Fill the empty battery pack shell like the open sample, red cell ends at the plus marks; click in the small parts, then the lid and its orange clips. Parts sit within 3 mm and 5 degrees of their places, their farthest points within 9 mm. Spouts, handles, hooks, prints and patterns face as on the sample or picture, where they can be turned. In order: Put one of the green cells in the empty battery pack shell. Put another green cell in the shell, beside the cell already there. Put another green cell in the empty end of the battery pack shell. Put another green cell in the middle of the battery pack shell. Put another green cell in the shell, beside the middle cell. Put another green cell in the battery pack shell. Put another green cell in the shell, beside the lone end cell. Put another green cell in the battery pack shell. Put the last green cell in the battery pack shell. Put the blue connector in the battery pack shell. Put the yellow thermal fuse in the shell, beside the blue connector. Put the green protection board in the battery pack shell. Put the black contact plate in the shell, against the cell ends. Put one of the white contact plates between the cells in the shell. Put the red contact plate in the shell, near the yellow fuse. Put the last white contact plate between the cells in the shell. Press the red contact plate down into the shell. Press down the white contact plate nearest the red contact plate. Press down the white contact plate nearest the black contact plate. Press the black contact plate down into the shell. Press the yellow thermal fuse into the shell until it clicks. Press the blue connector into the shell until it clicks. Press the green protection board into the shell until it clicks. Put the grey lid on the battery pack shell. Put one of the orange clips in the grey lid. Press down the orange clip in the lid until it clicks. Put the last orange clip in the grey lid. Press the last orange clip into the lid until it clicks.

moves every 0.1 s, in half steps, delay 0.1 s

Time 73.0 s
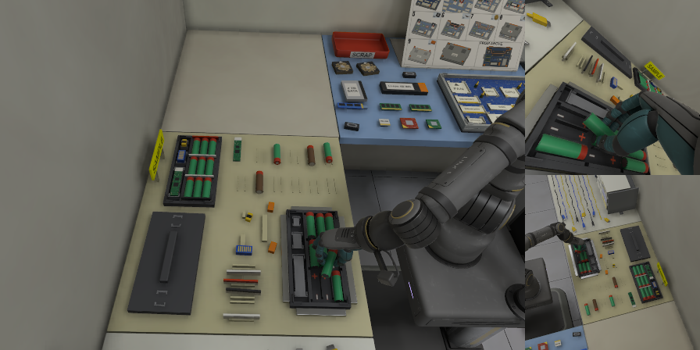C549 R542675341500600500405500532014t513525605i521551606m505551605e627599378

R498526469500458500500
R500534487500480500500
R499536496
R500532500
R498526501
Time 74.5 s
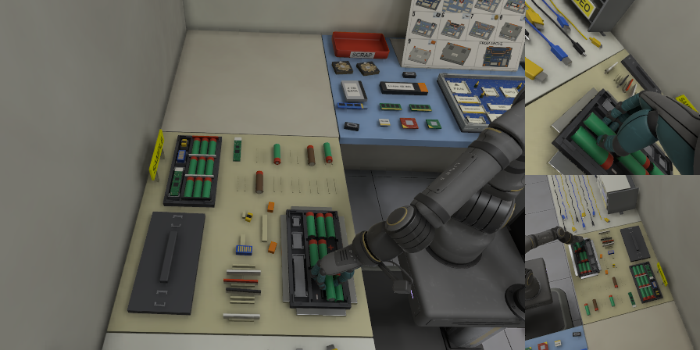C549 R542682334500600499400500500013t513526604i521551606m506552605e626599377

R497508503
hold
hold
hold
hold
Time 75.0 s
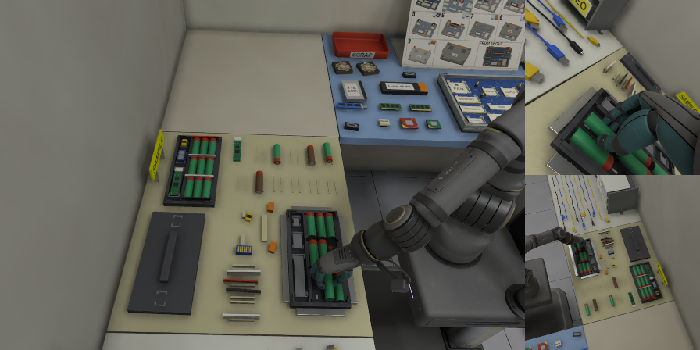C549 R542683334500600498400500502013t513526605i521551606m506552605e625599376

hold
hold
hold
R501502502498500501500
hold
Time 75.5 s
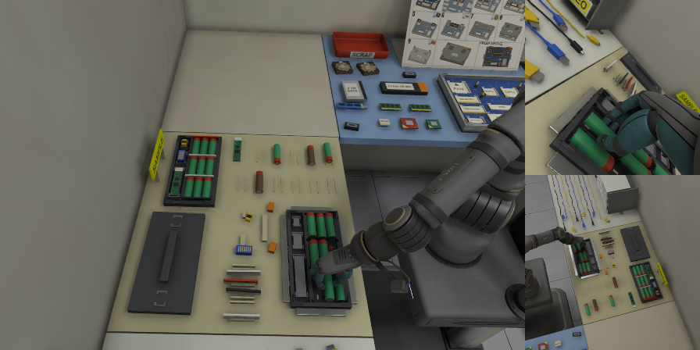C549 R542683334500600498400500502013t513526605i521551606m506552605e625599376

hold
hold
R500500500
Rt500510497i498491497
hold
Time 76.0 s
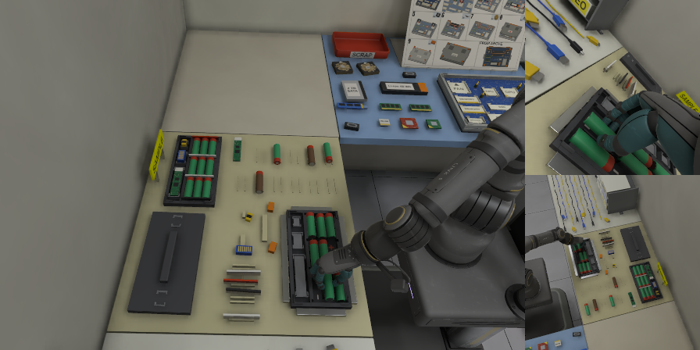C549 R542683334500600497400500502013t514526605i521551606m506552605e626599377

Rt500509498i498492498m500495498
Rt501504499i499497499m500498499
Rt501500500i500501500m500501500
Rt500499500
Rt500497500i500501500m500501500
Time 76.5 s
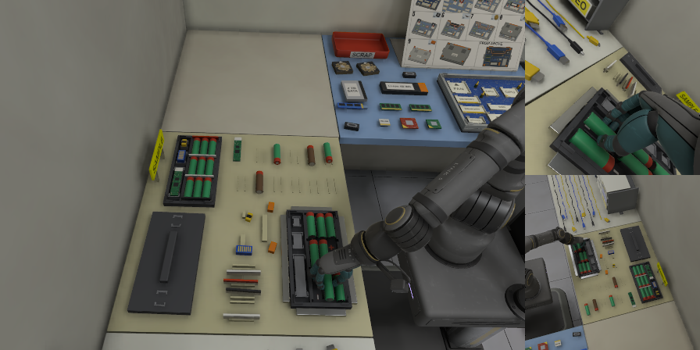C549 R542683334500600497400500502014t513526604i521553607m506553606e626599377

Rt500496500i500501499m500502499
Rt500494500i500504499m500504499
Rt500492501i499506499m500504500
Rt500491500i499504499m500502500
Rt499491501i500501500
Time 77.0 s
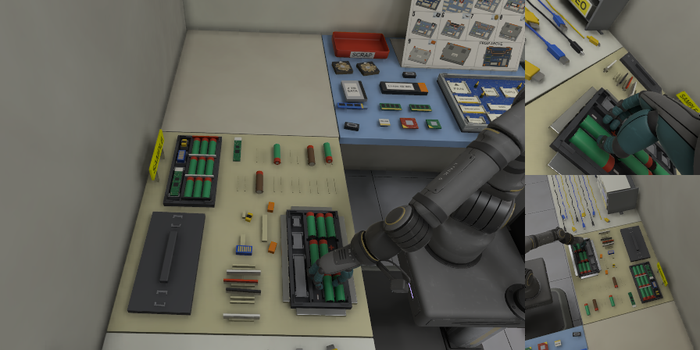C549 R542683334500600497400500502020t513525604i520557606m506557605e626599377

Rt499490501i500499500
R501486502t499490501
R501470504502502499500t499489502
R502456525502520499500t499489502
R504452549500546500500t500499501
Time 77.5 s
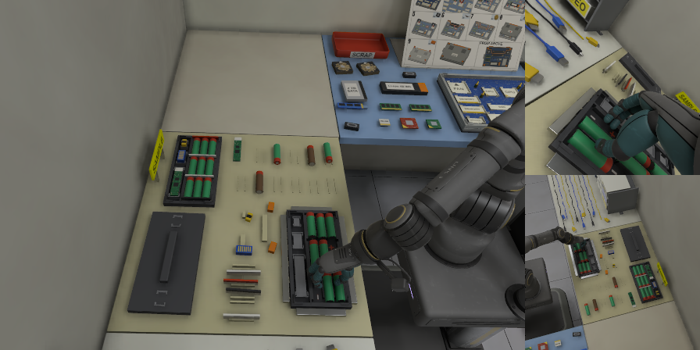C549 R542681334500600497400500503028t513518604i520558605m506558605e626599377

R506464582500574500500t500506500
R509478604500596500500
R509490617502608499500t500505499
R511496623502614499500
R510500625502614499500
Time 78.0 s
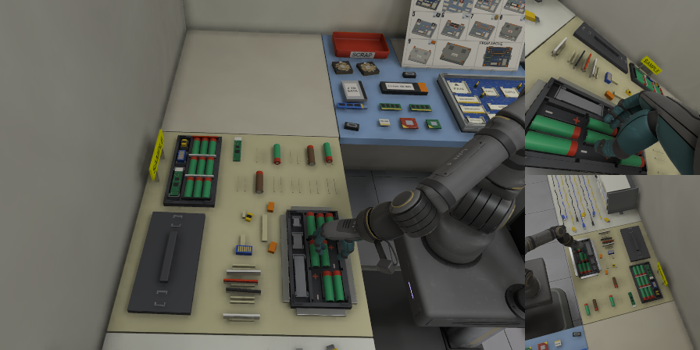C549 R544675350499600497413501550026t512519605i520558605m506558605e630599380

R511500625502614499500
R510500625502616499500
R511500625503616497500
R511502625501616497500
R511502625501614497500
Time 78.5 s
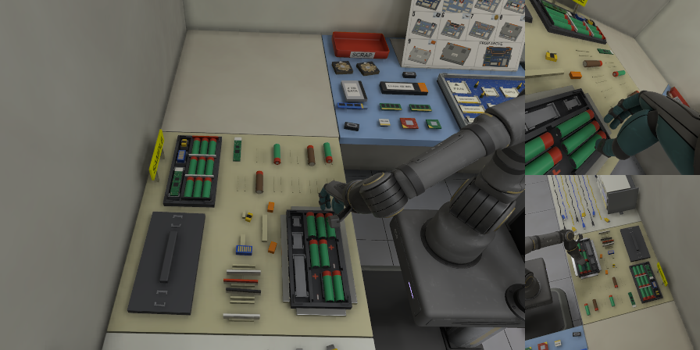C549 R546674375498600499476501597025t513521604i520558605m506558605e625599375

R511500623501614497500
R509500623501614497500e417520464
R509500623501614497500e407528467
R509500623502614499500
R511498625502614499500
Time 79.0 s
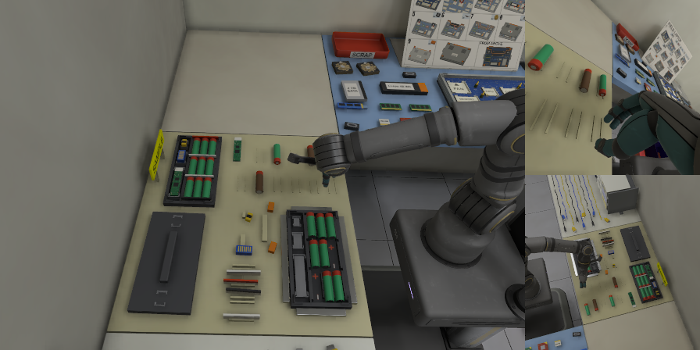C549 R548675400500600499555501584025t513521604i520558605m506558605e610601368

R511500625500612500500
R511502616500606500500
R510508606500596500500
R507520578500570500500
R505532549500542500500
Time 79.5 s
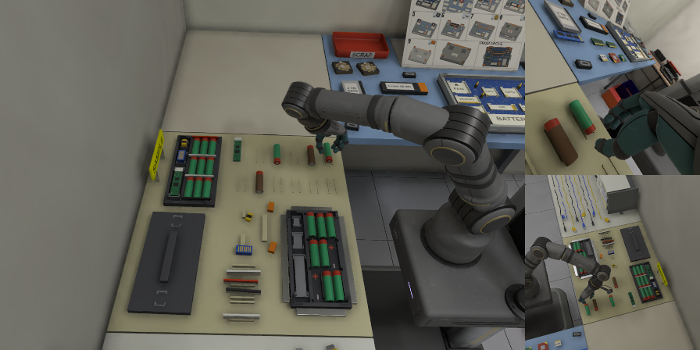C549 R551675426500600500599500515025t513521604i520558605m506558605e585615374

R501530523
R501518508500506500500
R501506502500502500500
hold
R500500500
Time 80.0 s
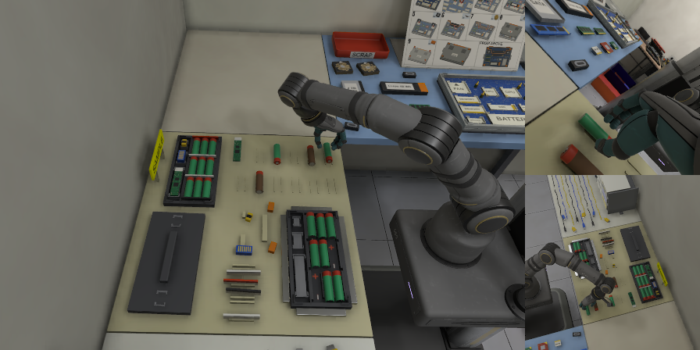C549 R551680431500600500600500502025t513521604i520558605m506558605e582617376

hold
hold
hold
hold
hold
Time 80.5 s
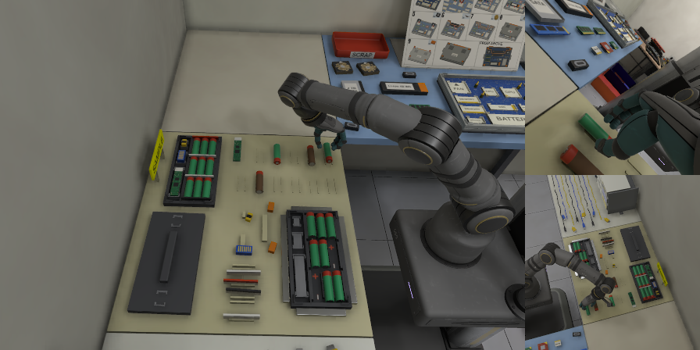C549 R551680431500600500600500502025t513521604i520558605m506558605e582617376

hold
R508512504t500497500i500503500m500503500
R516526505
R516536505i500502500
R509538503
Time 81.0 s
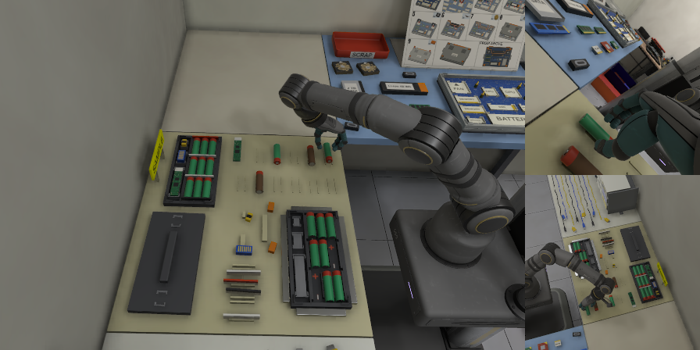C549 R553682431500600500600500502029t512518604i520560605m506560605e582617376

R503528501
hold
hold
hold
hold
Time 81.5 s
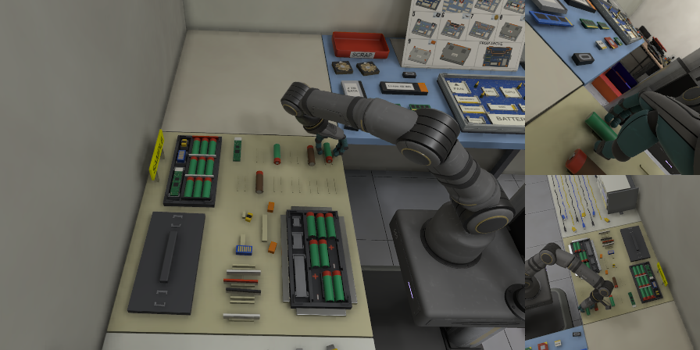C549 R553686431500600500600500502030t512518604i520560605m506561605e581618376

hold
hold
hold
hold
Rt500504500i500496500m500497500
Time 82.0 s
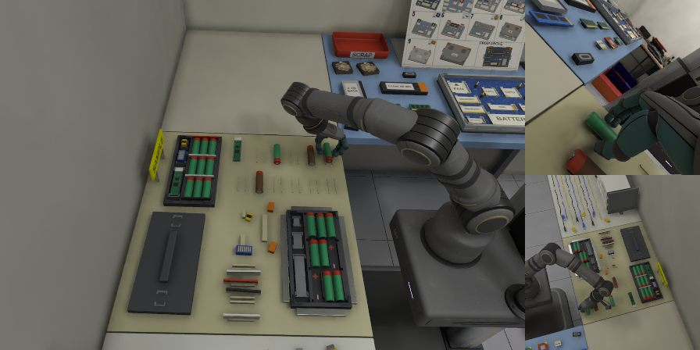C549 R553686431500600500600500502030t512518604i520560605m506561605e581618376

Rt500505500i500495500m500495500
Rt500505500i500495500
Rt500504500i500494500m500495500
Rt500504500i500494500m500495500
Ri500494500m500495500
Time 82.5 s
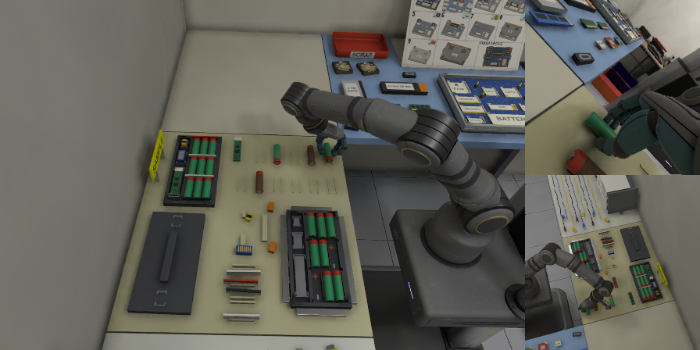C549 R553686431500600500600500502020t513523604i520555606m506556605e581618376

Rt500504500i500499500m500495500
Rt500502499i499497499m500499499
Rt501506498i499496498m499498498
Rt501510497i499493498m499496498
R500496500t501511497
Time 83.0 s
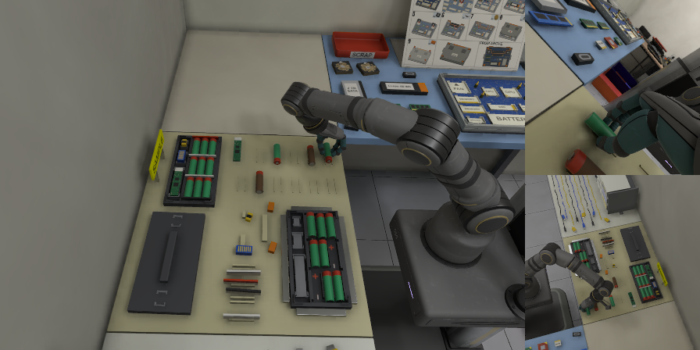C549 R553686431500600500600500502015t513524604i520552606m506552605e581618376

R500480500
R499460496501494502500
R497438478501478502500m500496498
R493430452500456500500
R486446420500426500500
